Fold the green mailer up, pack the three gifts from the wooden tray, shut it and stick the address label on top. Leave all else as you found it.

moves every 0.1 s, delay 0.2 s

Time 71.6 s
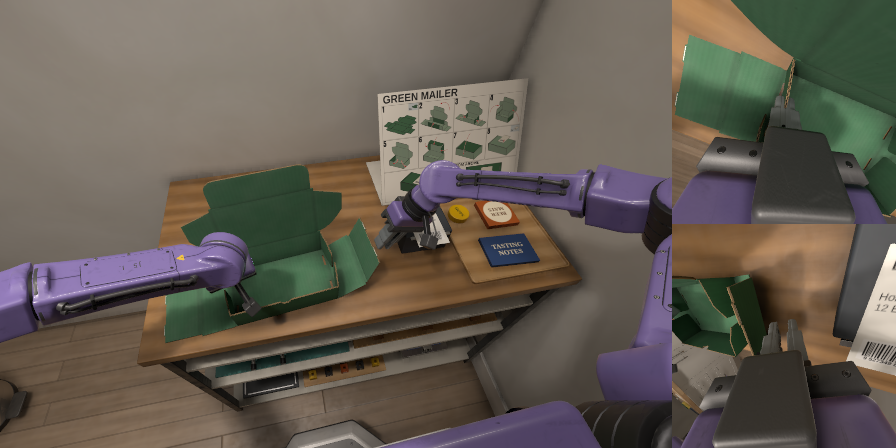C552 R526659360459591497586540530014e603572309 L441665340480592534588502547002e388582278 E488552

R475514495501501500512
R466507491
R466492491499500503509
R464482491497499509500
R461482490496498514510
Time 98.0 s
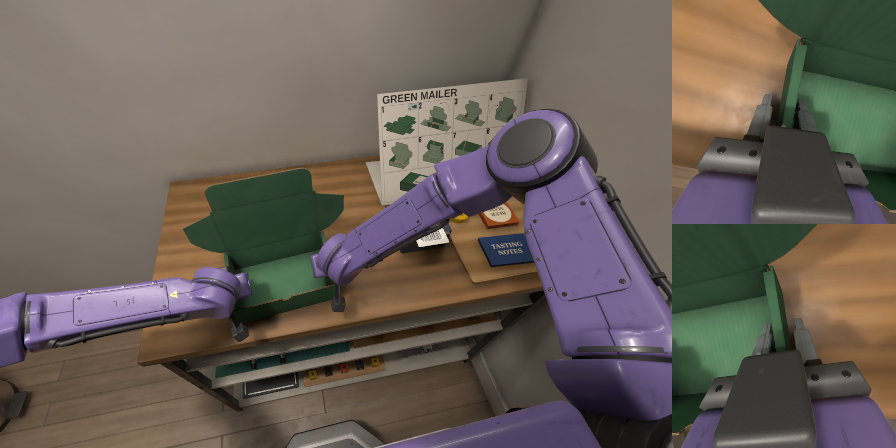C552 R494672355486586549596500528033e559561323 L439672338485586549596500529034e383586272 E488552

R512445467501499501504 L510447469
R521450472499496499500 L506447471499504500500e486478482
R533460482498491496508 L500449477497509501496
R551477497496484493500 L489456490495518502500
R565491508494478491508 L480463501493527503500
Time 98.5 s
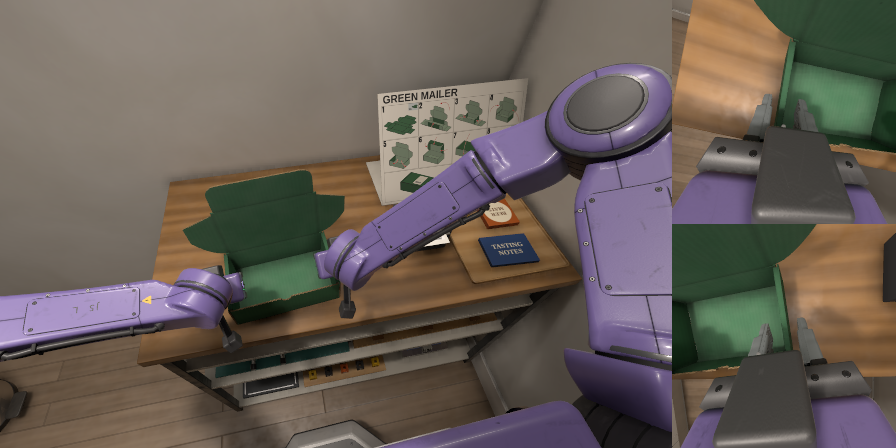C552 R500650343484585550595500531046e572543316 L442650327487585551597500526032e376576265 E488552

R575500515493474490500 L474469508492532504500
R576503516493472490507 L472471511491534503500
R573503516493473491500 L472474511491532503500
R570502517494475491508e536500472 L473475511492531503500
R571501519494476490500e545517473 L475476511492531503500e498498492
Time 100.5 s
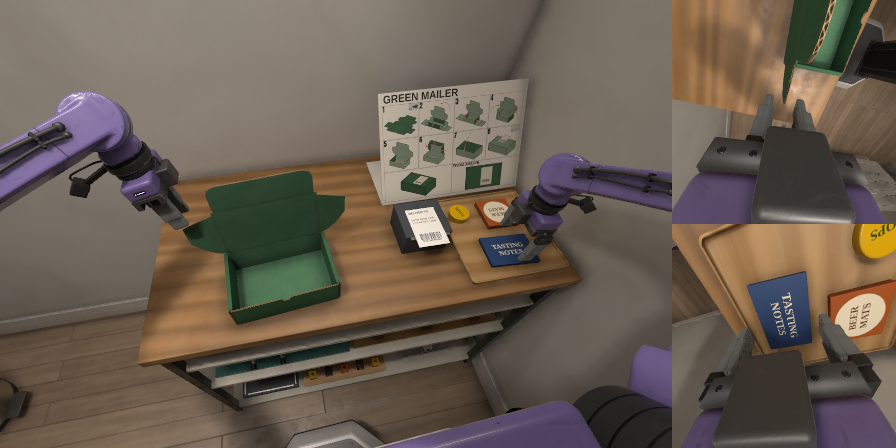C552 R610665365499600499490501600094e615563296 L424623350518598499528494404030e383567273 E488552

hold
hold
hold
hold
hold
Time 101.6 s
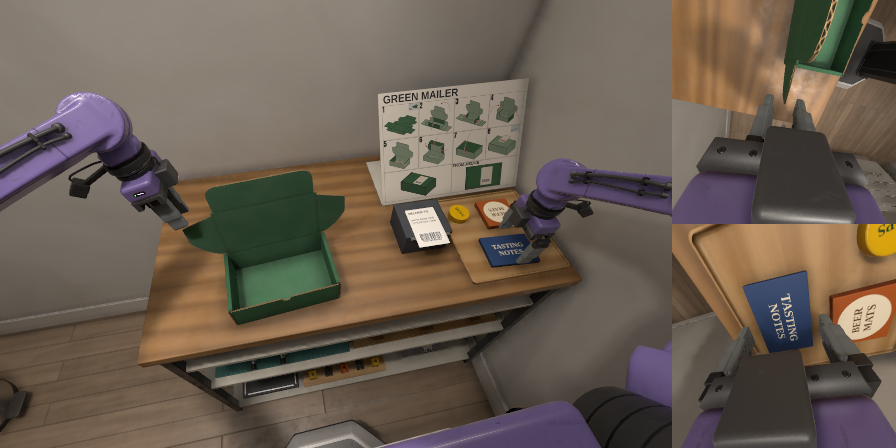C552 R610666365499600500490500600094e615563296 L424623350518598499528494404030e383567272 E488552

R501518498500498499500
R501522498500498499500
R500518499
R500512499
R500506499500500500495 L500499499
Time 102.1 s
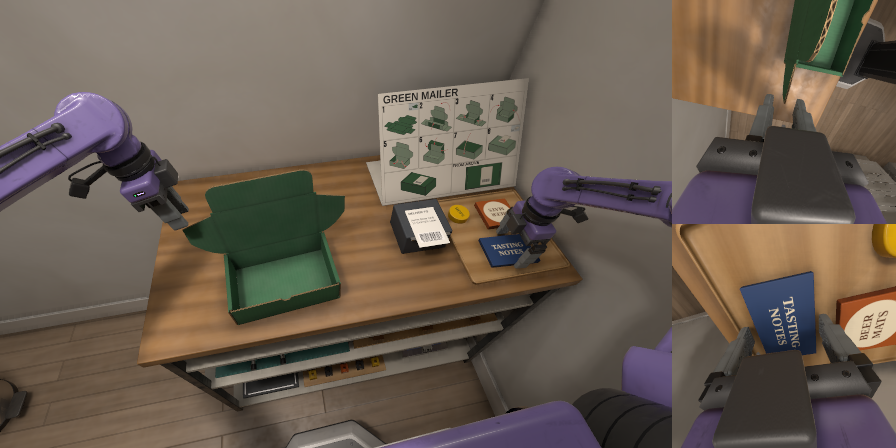C552 R611672364500600500488500599094e613566298 L424623350518598499528494404030e383567272 E488552

hold
R500500500500500500495
hold
R500500500500500500495
hold
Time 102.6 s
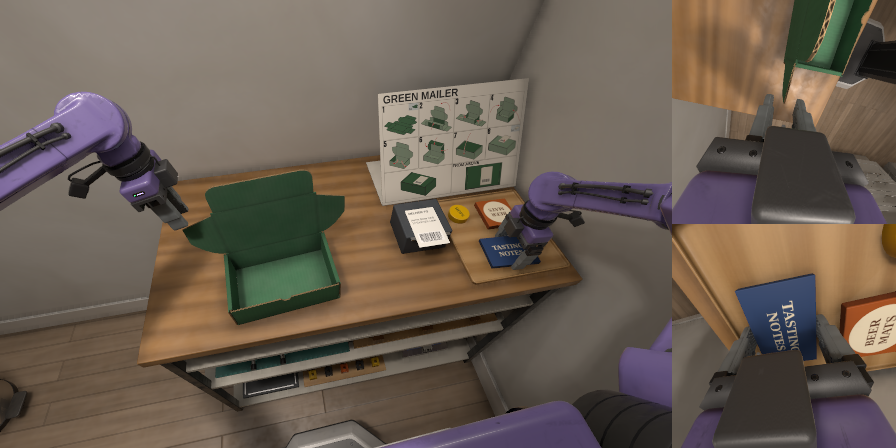C552 R611674364500600500488500599086e613566299 L424623350518598499528494404030e383567272 E488552

R500498500500500500495
R500486500
R499471499
R497457497e513483479
R495453495e514485477
R496466496e510491483
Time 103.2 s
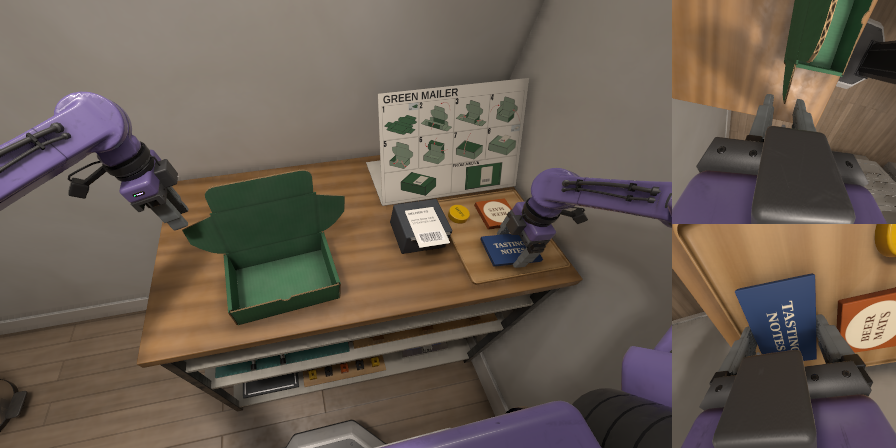C552 R610668364500600500488500599085e615563295 L424623350518598499528494404030e383567272 E488552

R498483497
hold
hold
hold
hold
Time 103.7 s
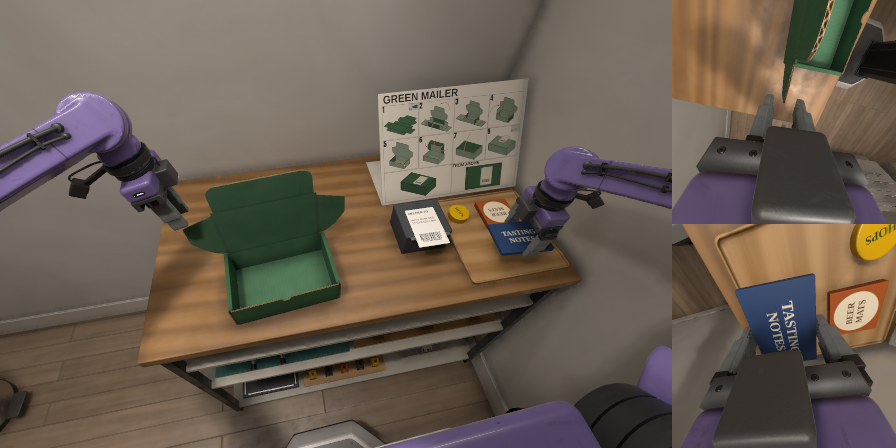C552 R609657363500600500488500599085e618560290 L424623350518598499528494404030e383567272 E488552

R481484502500499500500
R461471503
R439469501500498500500
R430479494500497500500e483478513
R424490490500497500500e479480517
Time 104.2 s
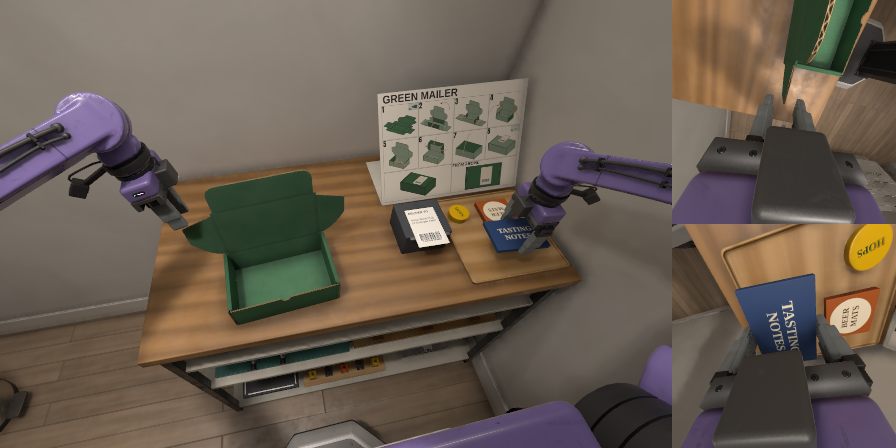C552 R601651364500600500488500599085e615555292 L423623350518598499528494404030e382567272 E488552

R423496488500496500500e474481520
R422499488500496501500e469483524
R422499487499496501500e464484525
R421498487500496501500e460486526
R421499487500496501500e456488526
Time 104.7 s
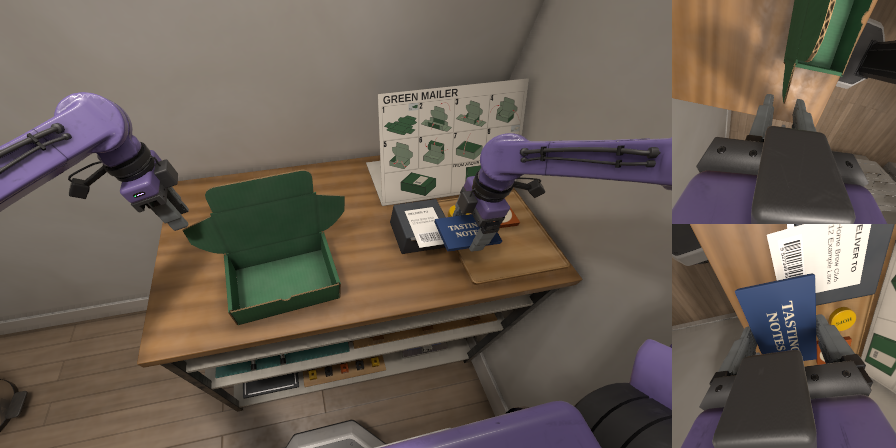C552 R567648359501600500482500598085e603546301 L423623350518598499528494404030e383567272 E488552

R421499487500496501500e452490525
R421499487500496501500e449493523
R421499488500496501500e446495520
R421499488500496501500e445499518 L500500500
R423499488e444502515
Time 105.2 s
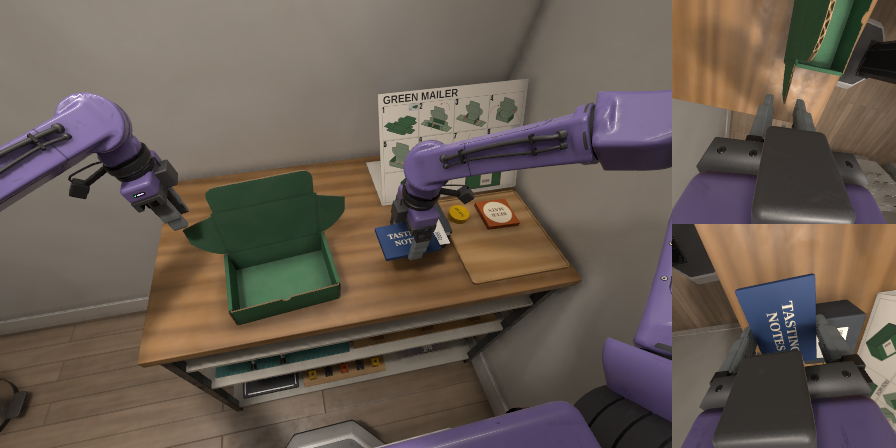C552 R532647354501600500476500597085e581541312 L424623350518598499528494404030e383567272 E488552

R425499488500498501500e445504511
R428500488500498501500e446507508
R430501488e447509505
R431502488e447513503
R432504488
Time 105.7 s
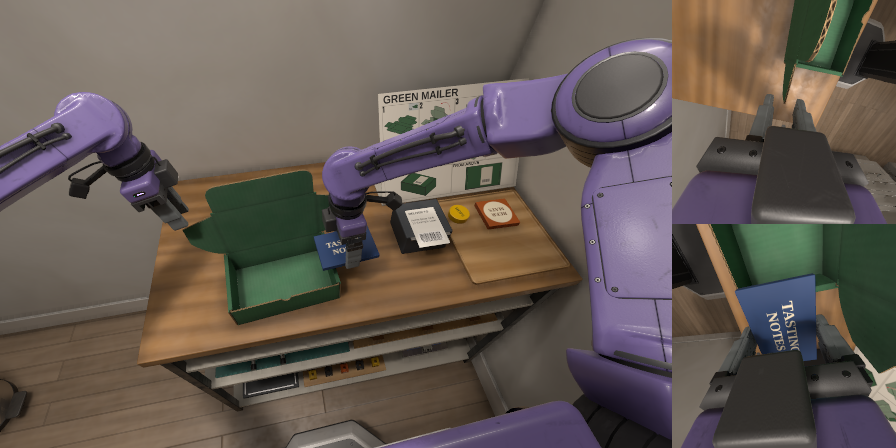C552 R499647348501600499472501596085e556543317 L424623350518598499528494404030e383567272 E488552

R439512490
R449522491
R468535495
R485545498
R498551501
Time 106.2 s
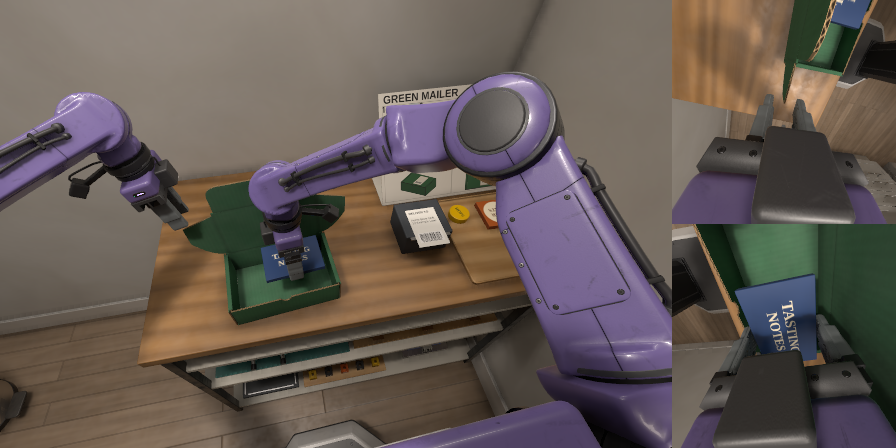C552 R472653343501600499472501596085e535553317 L424623350518598499528494404030e383567272 E488552

R502550502e492535505
R501539501
R501525501
R500512501
R500506500500500500510
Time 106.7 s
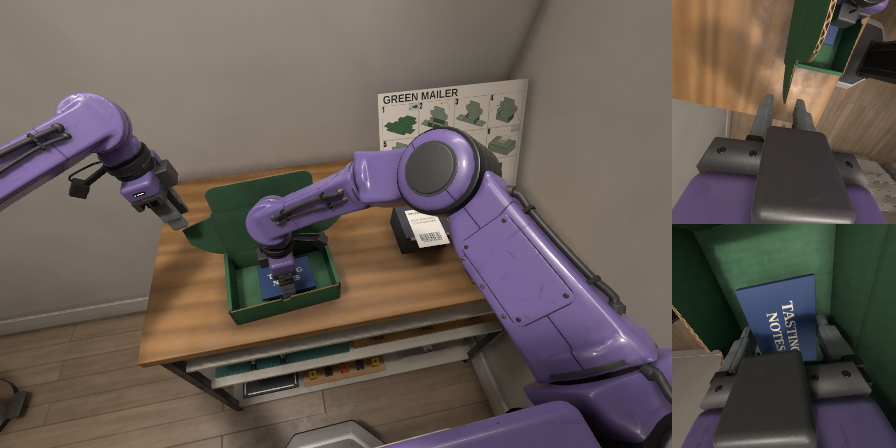C552 R470673343500600499472501596085e530566318 L424624350518598499528494404030e383567272 E488552

hold
hold
hold
R500497500
R500483500
R501465500
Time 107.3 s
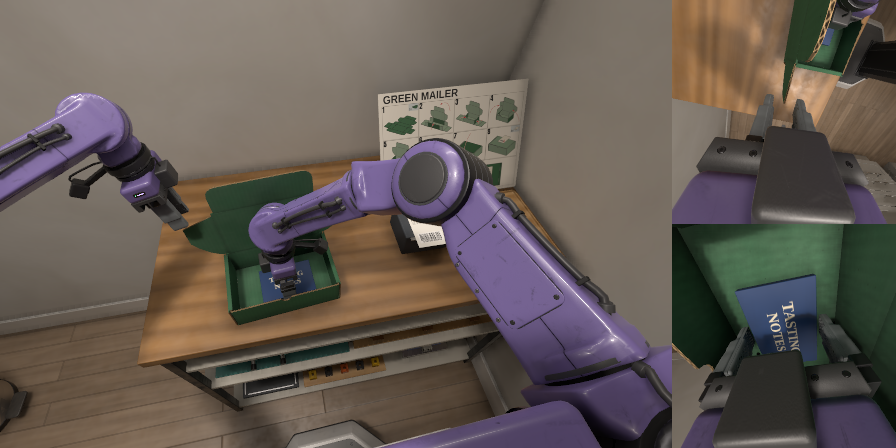C552 R470675343500600499472501596094e530567318 L424624350518598499528494404030e383568272 E488552

R501447499
R505439498500502500500e519458496
R522444501501507501500
R543458505501512502500
R564476510501517502500
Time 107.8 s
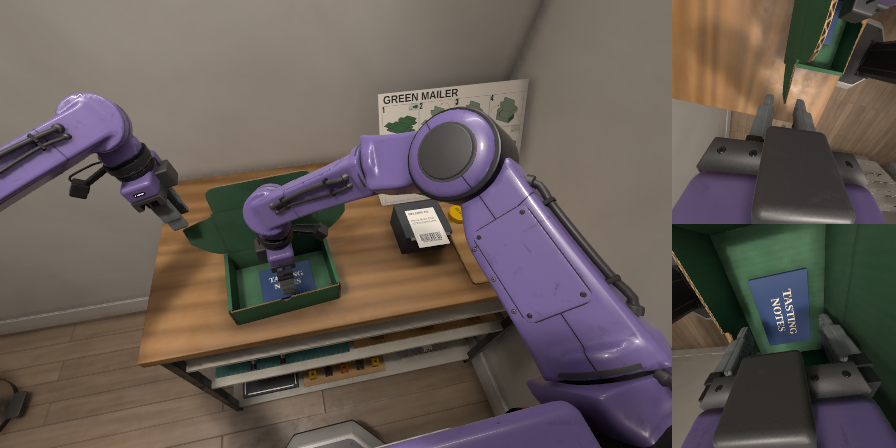C552 R471657343500600500473500596094e537551317 L424623350518598499528494404030e383568272 E488552

R574489512501521503500
R579496514501523503500e558477493
R580498514502523503500e559483491
R579498516502523503500
R578499519502524503500
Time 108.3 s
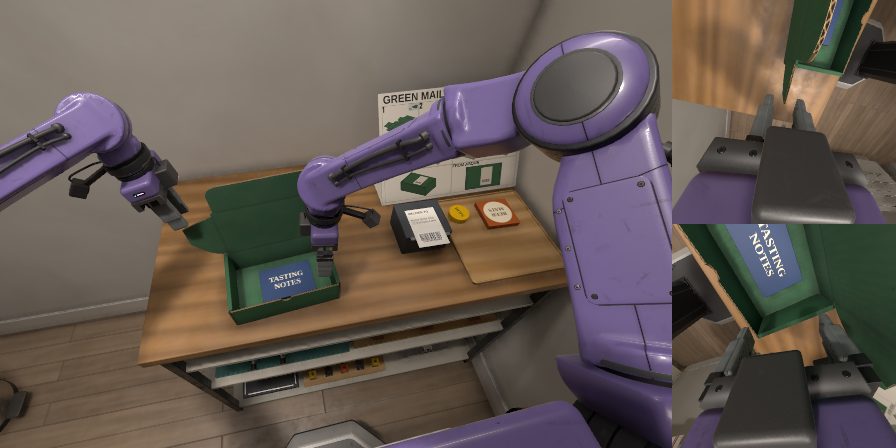C552 R500647348496600503502497600094e561538314 L424623350518598499528494404030e383567272 E488552

R577500524502525503500
R576502528502526503500
R575502531502527503500e543506487
R574503532502528504500
R575502533502528503500
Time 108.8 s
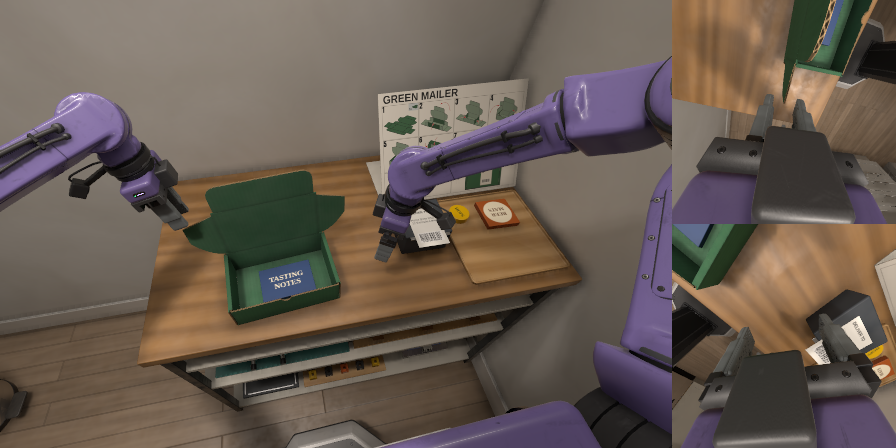C552 R535647358492599509539495592094e583536308 L424623350518598499528494404030e383568272 E488552

R575502532502527503500
R574501533503527503500
R573502533503527503500e528518492
R574502533503527503500
R574502533503527504500
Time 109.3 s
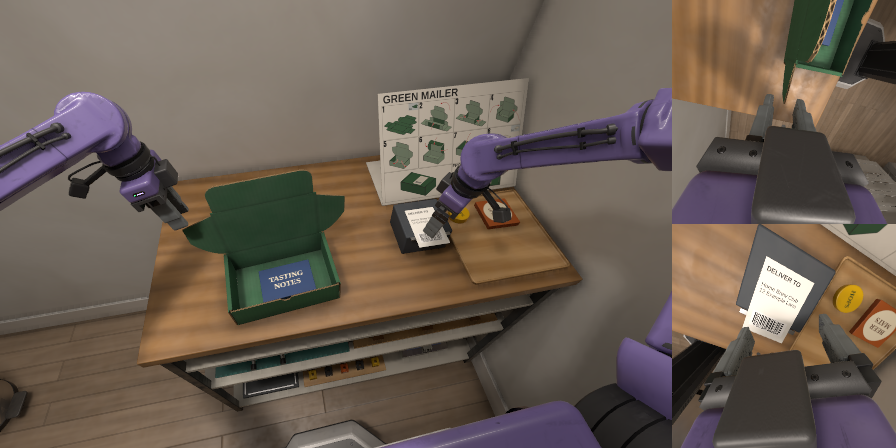C552 R568648372492598516575496567094e598542303 L424623350518598499528494404030e383567272 E488552

R574503533503527504500
R571505532503526503500
R562515527502522502500
R550527522502517502500
R533540514502510501500
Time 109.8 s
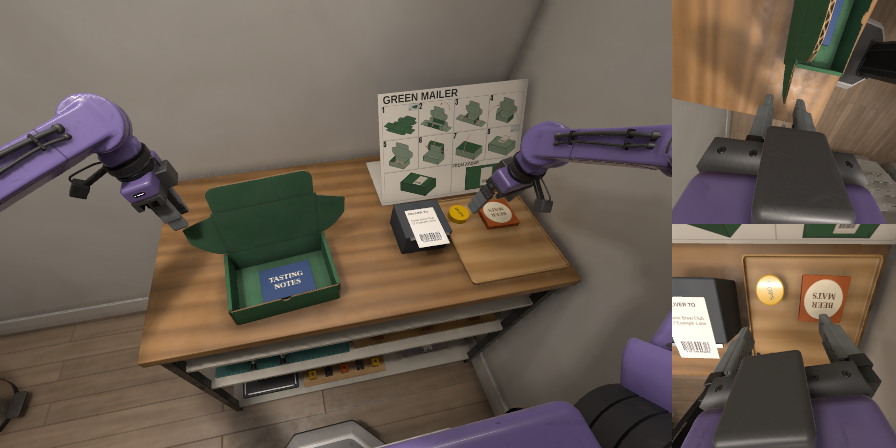C552 R601650387494597523595499530094e604554304 L424623350518598499528494404030e383568272 E488552

R518545508
R506533503501501499500
R500517501
hold
hold
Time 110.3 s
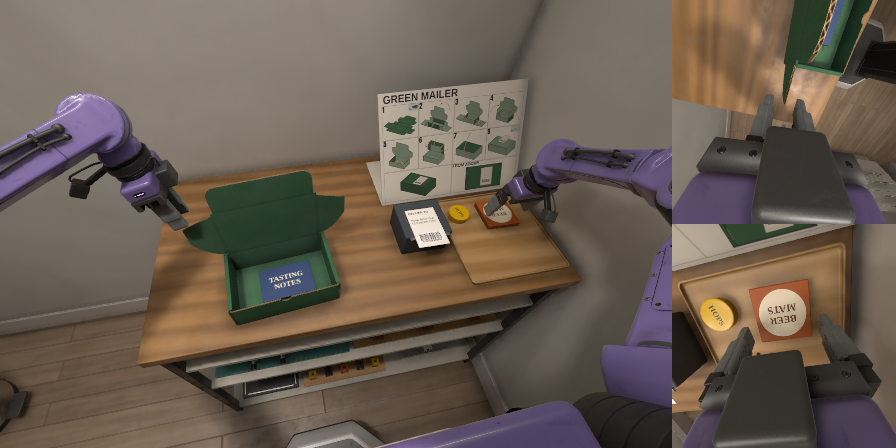C552 R613666391495597525598500518094e603567308 L423624350518598499528494404030e383567272 E488552

hold
hold
R499510502500502501500
R497520504501503501500
R498525504
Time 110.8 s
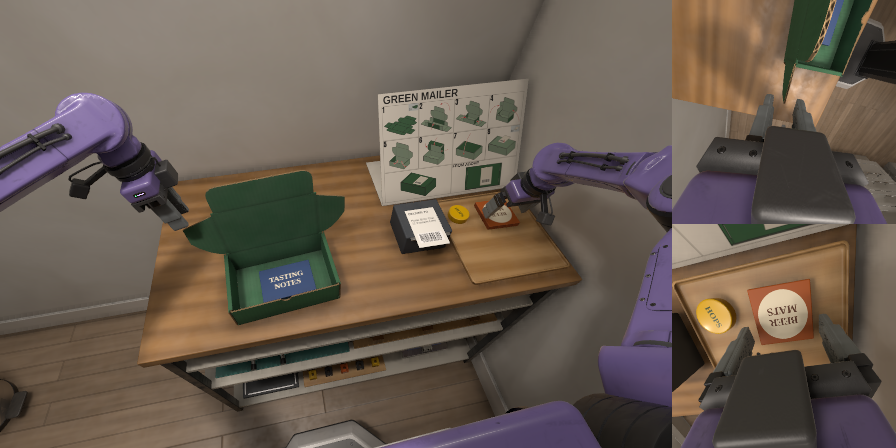C552 R613666392496597525598499519094e602567309 L424624350518598499528494404030e383568272 E488552

R498521503
R500514501
R500507500500500500495
hold
R500504499499500500495
